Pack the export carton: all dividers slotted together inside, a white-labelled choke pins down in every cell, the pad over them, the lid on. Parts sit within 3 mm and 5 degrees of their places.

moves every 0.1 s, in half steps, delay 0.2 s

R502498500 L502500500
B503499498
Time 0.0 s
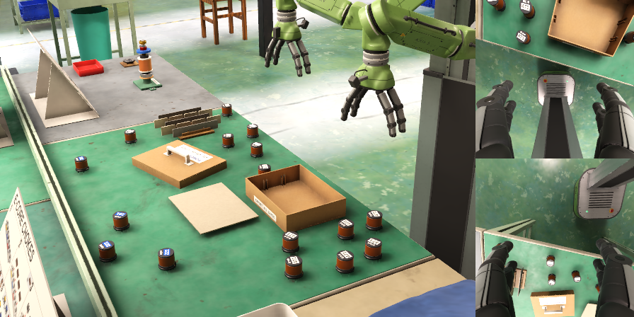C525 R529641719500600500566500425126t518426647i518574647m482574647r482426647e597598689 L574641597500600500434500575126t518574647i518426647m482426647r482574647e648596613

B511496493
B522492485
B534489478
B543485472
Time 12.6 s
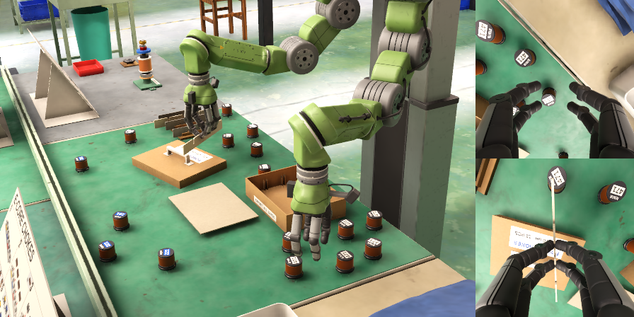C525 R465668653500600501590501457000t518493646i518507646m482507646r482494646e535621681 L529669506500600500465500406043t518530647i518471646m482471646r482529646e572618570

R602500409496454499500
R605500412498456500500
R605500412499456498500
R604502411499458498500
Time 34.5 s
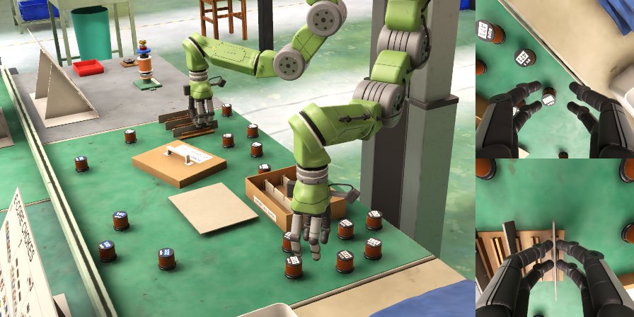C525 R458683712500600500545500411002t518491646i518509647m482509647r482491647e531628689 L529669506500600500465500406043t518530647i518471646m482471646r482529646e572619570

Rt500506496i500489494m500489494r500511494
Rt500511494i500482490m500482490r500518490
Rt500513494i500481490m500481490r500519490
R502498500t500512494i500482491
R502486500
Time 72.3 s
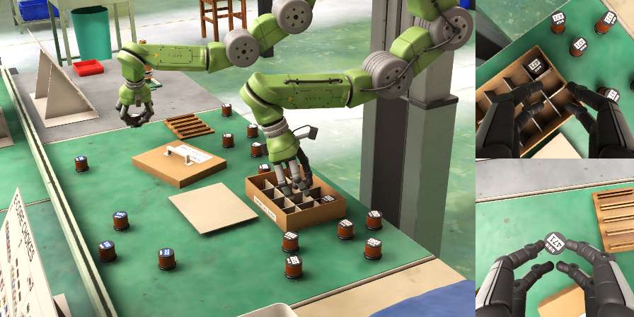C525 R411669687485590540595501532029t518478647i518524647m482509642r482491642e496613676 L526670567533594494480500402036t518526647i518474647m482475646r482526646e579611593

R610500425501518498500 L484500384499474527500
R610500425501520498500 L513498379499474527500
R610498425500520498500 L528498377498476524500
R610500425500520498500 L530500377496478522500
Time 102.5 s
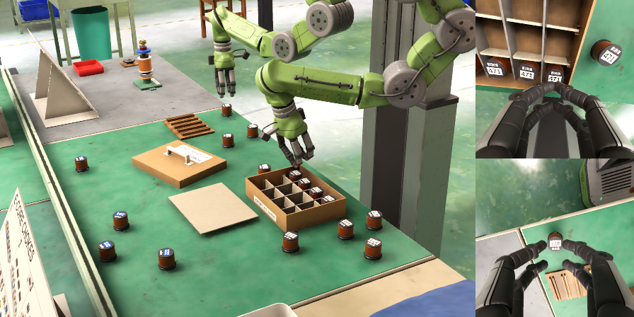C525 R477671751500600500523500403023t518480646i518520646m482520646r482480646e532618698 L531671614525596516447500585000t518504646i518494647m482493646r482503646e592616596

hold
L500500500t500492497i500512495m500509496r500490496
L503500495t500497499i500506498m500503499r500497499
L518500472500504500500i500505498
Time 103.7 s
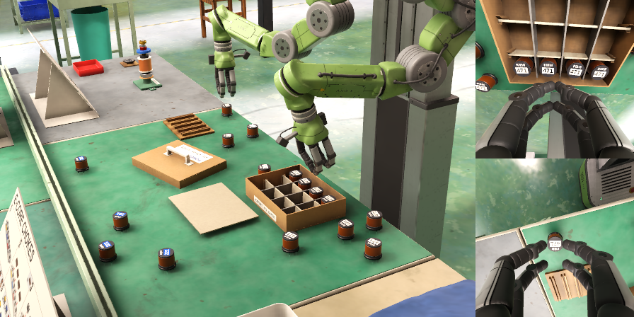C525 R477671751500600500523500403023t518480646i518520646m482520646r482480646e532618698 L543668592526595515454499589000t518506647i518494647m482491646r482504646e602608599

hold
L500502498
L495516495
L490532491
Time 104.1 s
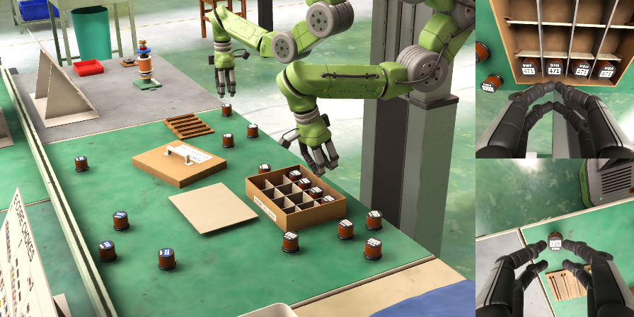C525 R477671751500600500523500403023t518480646i518520646m482520646r482480646e532618698 L544668590526595514455500589000t518506646i518494647m482491646r482504646e602609599

L490540491
L493540494t500497498
L499530498
L500518498
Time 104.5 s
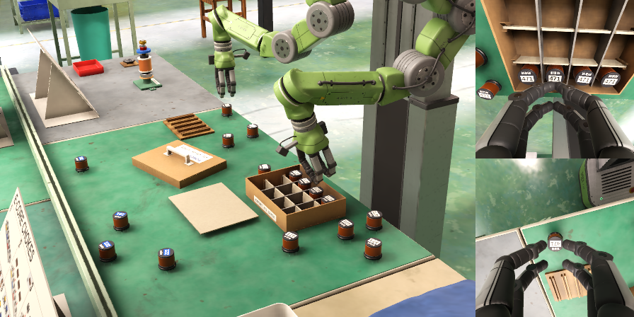C525 R477671751500600500523500403023t518480646i518520646m482520646r482480646e532618698 L542673589527595514455500589000t518506646i518494647m482491646r482504646e600612599

L502508499t500498499
Li500503499
L506506502t500492497i500510496m500510496r500490496
L506506501t500487494i500517491m500517492r500483491
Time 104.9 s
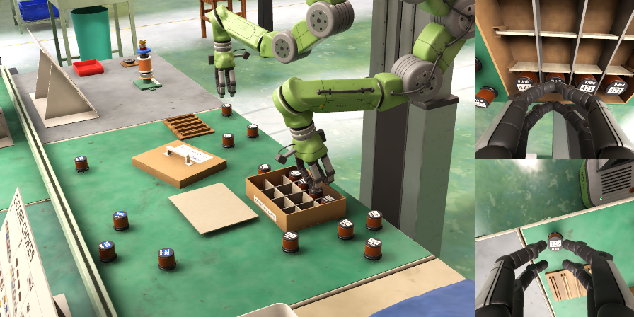C525 R477671751500600500523500403023t518480646i518520646m482520646r482480646e532618698 L541677589526596514455500589000t518507646i518494646m482491646r482504646e600614599

L509506504t500486493i500519490m500519491r500481490
Lt500486493
L510506502i500519490
L508504502
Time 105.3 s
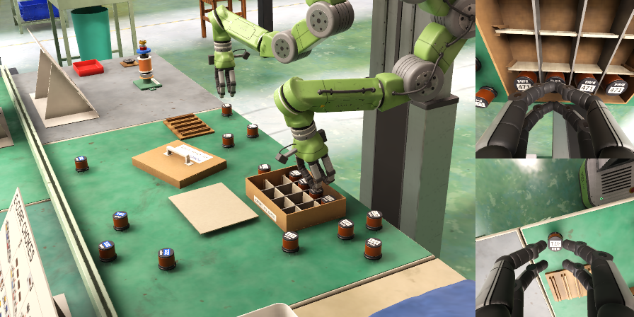C525 R477671751500600500523500403023t518480646i518520646m482520646r482480646e532618698 L542678589526596513455500589000t518505645i518495645m482493645r482503645e600614599

L506500501t500486494i500520490
L506492500
L504478499
L502466499t501485493i500521490m500519491r500481490
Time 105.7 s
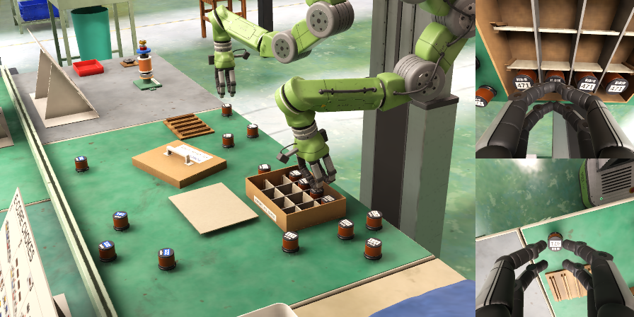C525 R477671751500600500523500403023t518480646i518520646m482520646r482480646e532618698 L542677590526596513455500589000t518505645i518495645m482493645r482503645e601614599

L500456500
L502456500
L500472500t500486493r500481490
L500490498
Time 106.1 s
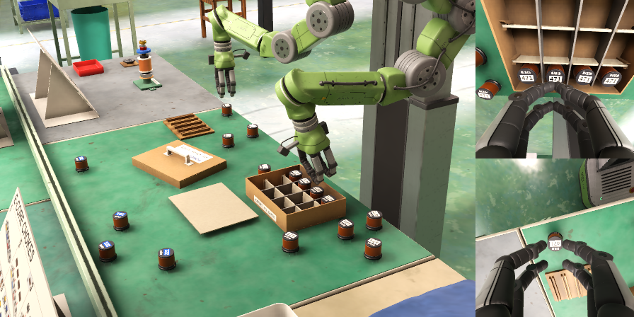C525 R477671751500600500523500403023t518480646i518520646m482520646r482480646e532618698 L543671590526596514455500589000t518504646i518494647m482493646r482503646e601611599

hold
Lt500492496i500512494m500509496r500490495
Lt500497499i500506498m500503499r500497499
Li500505498m500503499
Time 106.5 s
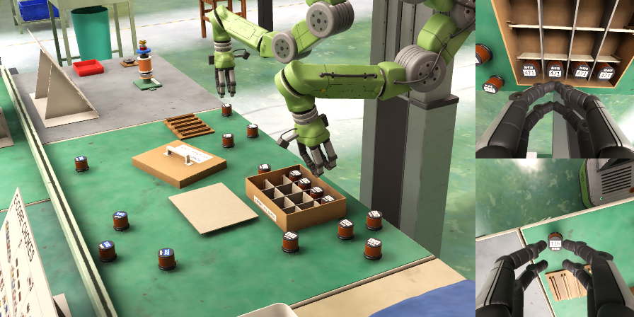C525 R477671751500600500523500403023t518480646i518520646m482520646r482480646e532618698 L543668590526595514455500589000t518504646i518494647m482493646r482503646e601609599

L500500508500510500500t500497498
L495500521500530500500t500497498m500503498
L487500534500548500500
L484500539500562500500r500497498
Re500498500 L486500538500562500500t500497498i500505498e485504488
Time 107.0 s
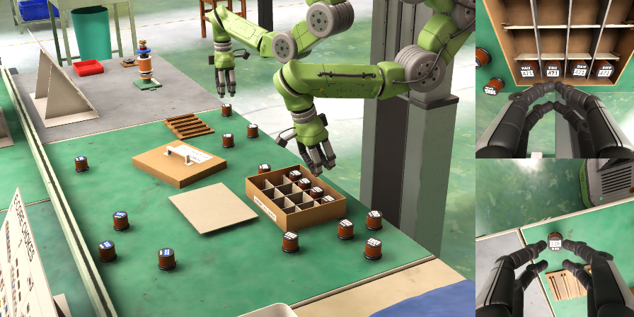C525 R477671751500600500523500403023t518480646i518520646m482520646r482480646e532618698 L542668591528595511463500593000t518506647i518494647m482492646r482504646e600608598

L490502532500552500500r500497498
L492500525502534500500
L497500512502516500500i500504498
hold
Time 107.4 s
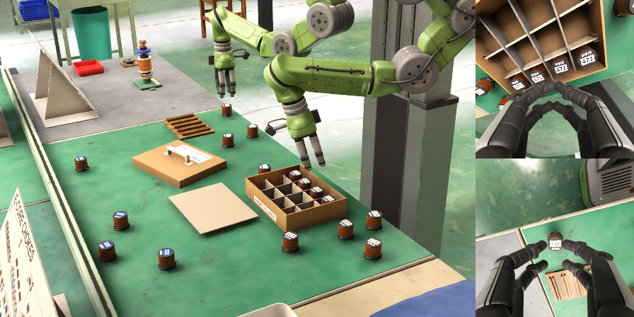C525 R477671751501600500523500403023t518480646i518520646m482520646r482480646e532618698 L539668599530595498503501600000t518506646i518494647m482491646r482504646e597608596

hold
hold
L492516498
L486532498
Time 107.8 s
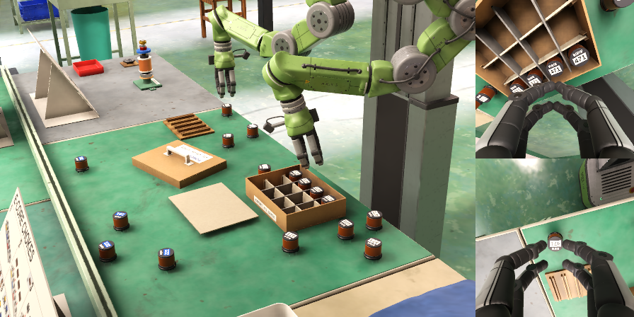C525 R477671751500600500523500403023t518480646i518520646m482520646r482480646e532618698 L538668600530595497510500599000t518506646i518494647m482491646r482504646e596608595

L488540499
L492540498500500502500t500497499
L496530499
L500520498
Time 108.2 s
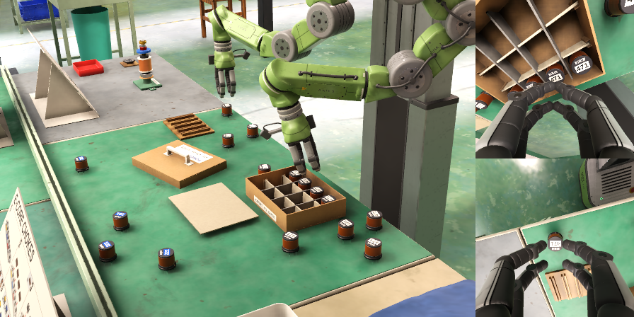C525 R477671751500600500523500403023t518480646i518520646m482520646r482480646e532618698 L536673600530595497510500599000t518506646i518494647m482491646r482504646e594611596

hold
L504506499t500495497i500507497m500507497r500493497
L507506498t500489495i500515493m500514494r500486493
L509506498t500486493i500520490m500519491r500481490
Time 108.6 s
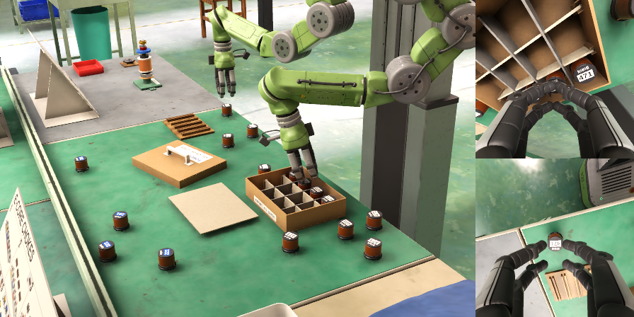C525 R477671751500600500523500403023t518480646i518520646m482520646r482480646e532618698 L535677600529596497510500599000t518506646i518494646m482491646r482504646e594614596

L509506498
L511506499t500486493
L513506499i500520490
L513504499
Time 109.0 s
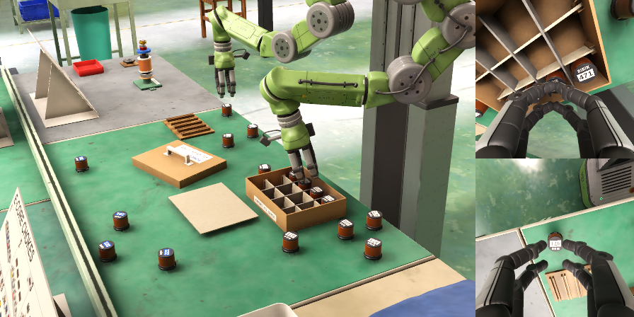C525 R477671751500600500523500403023t518480646i518520646m482520646r482480646e532618698 L536677600528596497510500599000t518505646i518495646m482493645r482503645e594614596

hold
L507504498t500485494i500521490m500519491r500481490
L505500497
L505492497
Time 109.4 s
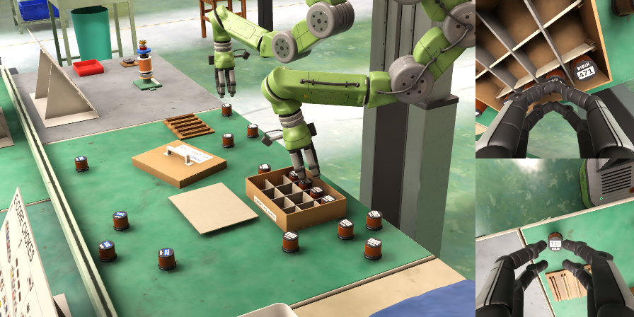C525 R477671751500600500523500403023t518480646i518520646m482520646r482480646e532618698 L537677600528596497510500599000t518505646i518495646m482493645r482503645e595614596

L505480497
L502466499r500481490
L504458501
L502456500
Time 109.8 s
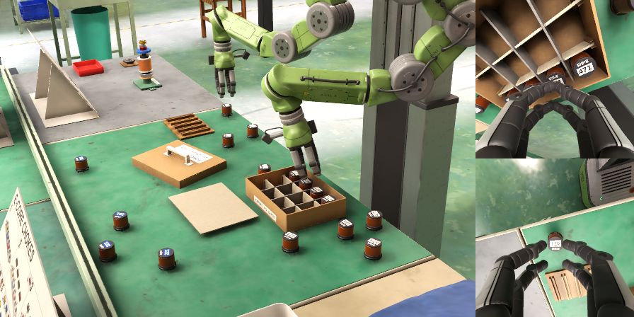C525 R477671751500600500523500403023t518480646i518520646m482520646r482480646e532618698 L537675600529596497510500599000t518504647i518494647m482493646r482503646e596613596

L502470499
L500488498
hold
Lt500492496i500512494m500510496r500490495
